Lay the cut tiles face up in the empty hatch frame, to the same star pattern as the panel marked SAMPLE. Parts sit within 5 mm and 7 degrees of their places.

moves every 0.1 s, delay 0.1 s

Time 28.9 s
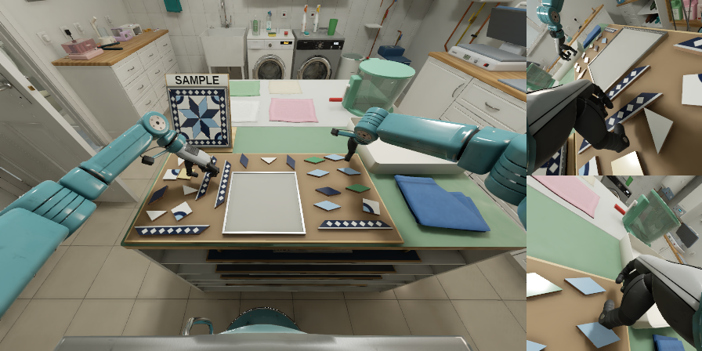C549 R583615376500600500548501588024t516519606i517573607m506543574e603546291 L449619351497600500400497500022t516479607i517428607m506456574e406570287 E500549

L502501500t500497500m500500501
Lt500499500i500501500
Lt501496499i501505499m500500498
Lt500499500i500501500m500500499
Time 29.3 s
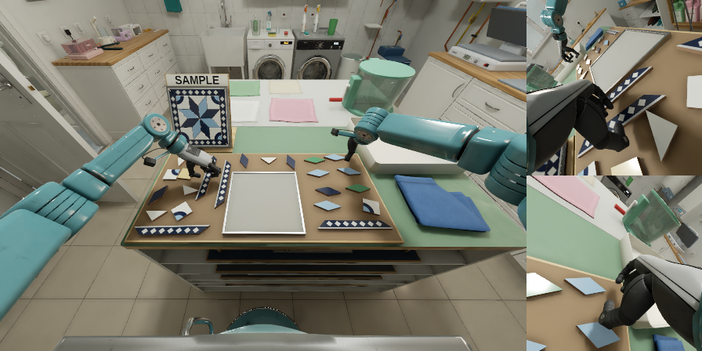C549 R583615376500600500548501588024t516519606i517573607m506543574e603546291 L450619351500600500400500500020t516478607i517429607m506456575e407571287 E500549

Lt500498499i500502499
Lt500500501i500498500
hold
Li500499501
hold
L499501500500501499500t500500499
L498503500499504499500
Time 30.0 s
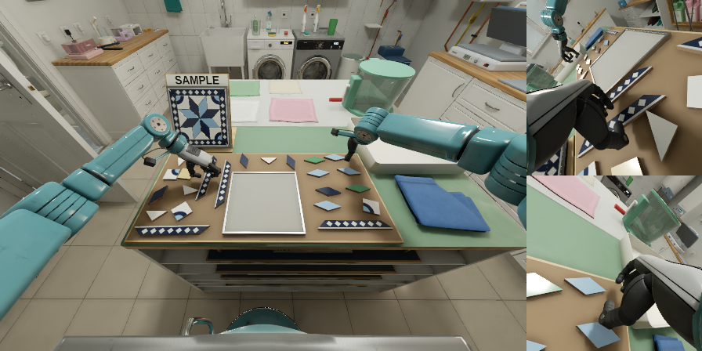C549 R583615376500600500548501588024t516519606i517573607m506543574e603546291 L450619351500600500400500500018t517476607i517430608m506456574e407571287 E500549

L497504499499505500500
L498504500500504500500
L499505500
L500505500500500500500
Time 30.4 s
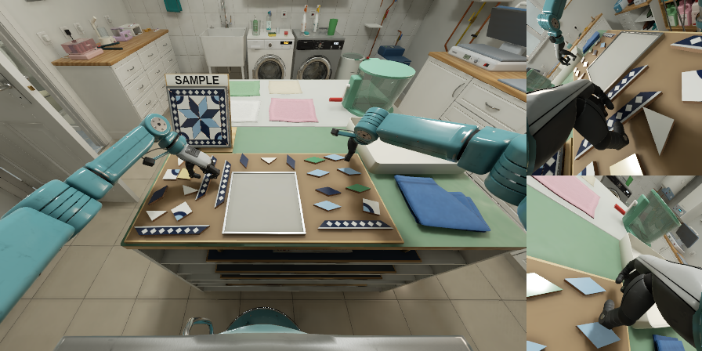C549 R583615376500600500548501588024t516519606i517573607m506543574e602546291 L449621351501600500400501506018t517476606i517430608m506456574e408570288 E500549

L500505500
L500505500
L500505500
L500505500
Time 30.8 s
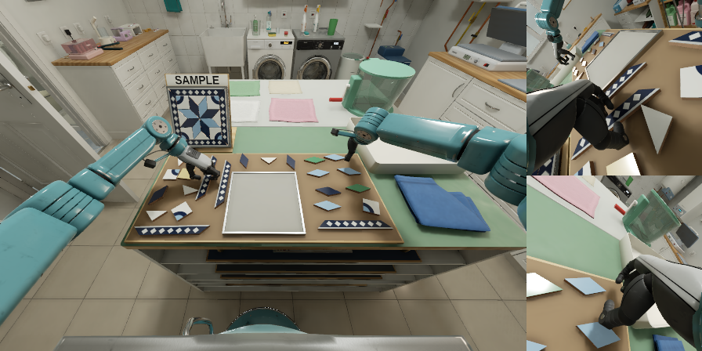C549 R583615376500600500548501588024t516519606i517573607m506543574e603546291 L449623351501600500400501506018t517476606i517430608m506456574e409571288 E500549

L500504500
hold
hold
hold
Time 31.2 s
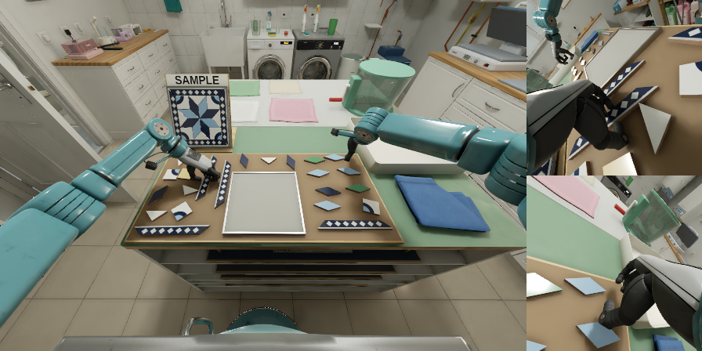C549 R583615376500600500548501588024t516519606i517573607m506543574e603546291 L449624351501600500400501506018t517476606i517430608m506456574e409572288 E500549

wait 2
Lt500496500i500505500
Lt501490500i501510500
Lt500496500i500501499
Lt500498499i500502498m500500499
L500501500t500495497i501505496m500500497
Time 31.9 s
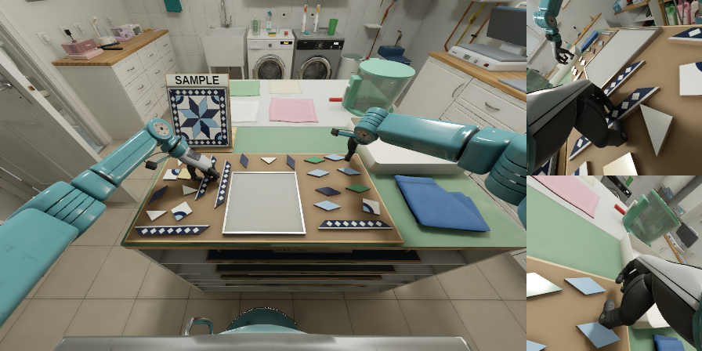C549 R583615376500600500548501588024t516519606i517573607m506543574e603546291 L449624351500600500400501506012t517472607i517433608m506456574e409572288 E500549

Lt501493497i502509496
Lt501493497m500500497
R500499497501501500500 L500499500t501490496i502510496m500500497
R500499493501502500500 L500497500m500500497
R499500488500503500500 L500491500m500500497
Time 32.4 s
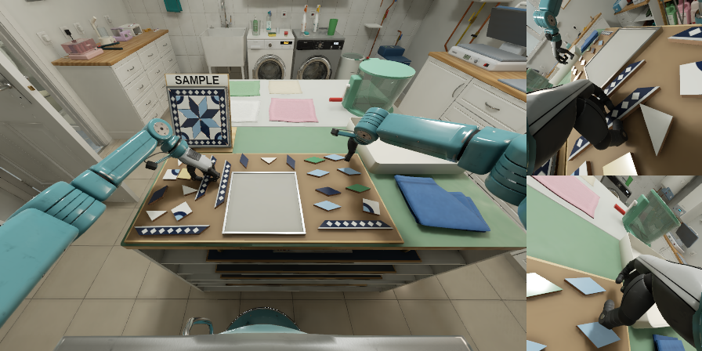C549 R583614376500600500549500587024t516519606i517573607m506543574e603546291 L449624351500600500400500506012t517472606i518434607m506456570e409572288 E500549

R498501484500505500500 L501486499500499500500i501510496m500500497
R499503480500507500500 L504484496500496500500
R499505478500507499500 L509484492500492500500m500500497e484499491
R499508479500507499500 L515484486500486500500
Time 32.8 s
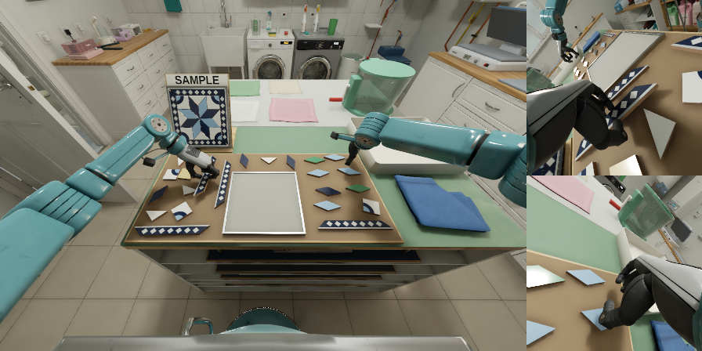C549 R583615370500600501554500584024t516519606i517573607m506543574e607546288 L450620350500600499400500503011t517472606i517434607m506456566e407571287 E500549

R498510482500506500500 L521487481500481500500
R499509487499504500500 L527493476500477500500m500499498
R499507491499503500500 L530497473500474500500
R500504495 L531499472500473499500
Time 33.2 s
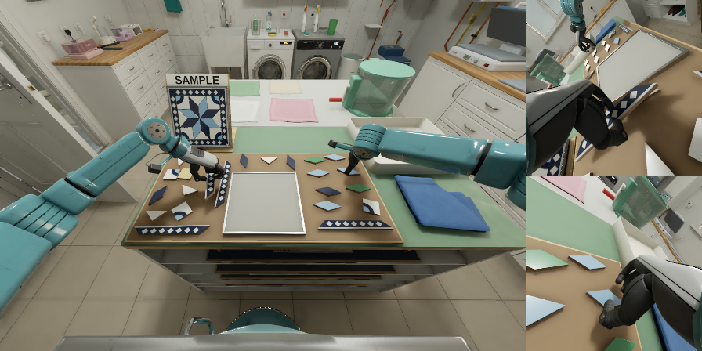C549 R582618362500600501561499579024t516519606i517573607m506543574e609547286 L458615343499600500402499478012t517472606i517434607m506456564e398573280 E500549

R500502498 L531500472500473499500
L531500472500473499500
L532499472500473499500
L531499472500472499500
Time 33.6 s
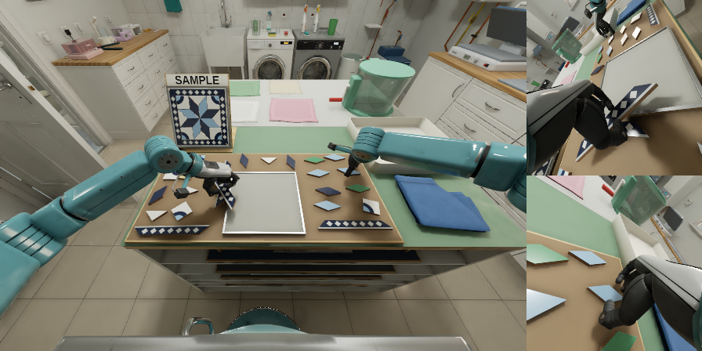C549 R582619361501600500562499578024t516519606i517573607m506543574e609548286 L470615332499600500418500443012t517472606i517434607m506455563e395577274 E500549

L531500473500472500500
L531500473500472500500
R500500500 L531500473500473500500
L530499473500473500500
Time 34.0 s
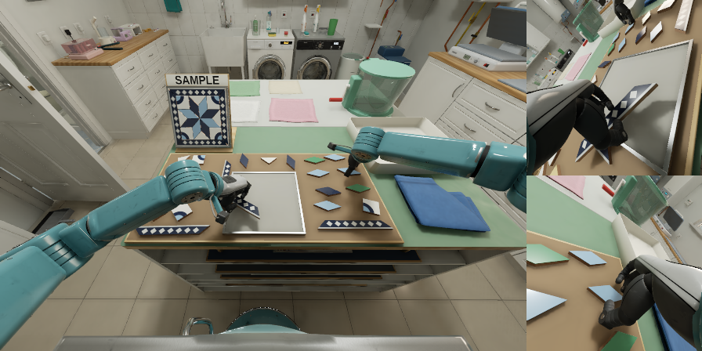C549 R582619361501600500562500578024t516519606i517573607m506543574e609548286 L483615320500600500447500416012t518472606i517434607m506455563e405586274 E500549

L529500474500473500500
L528502476500475500500
L524504480500479501500
L518506484500484501500e533509499
